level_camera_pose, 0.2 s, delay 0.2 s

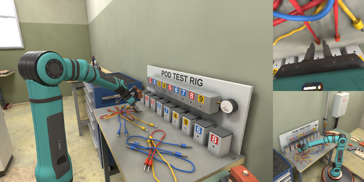R -9 450 1055, 50 84 20, -38 0 93, 27. Camera 479, -1 28 96, 100 2 0
R498613514550584520462500593027

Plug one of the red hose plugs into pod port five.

R498616514548586520462500593027
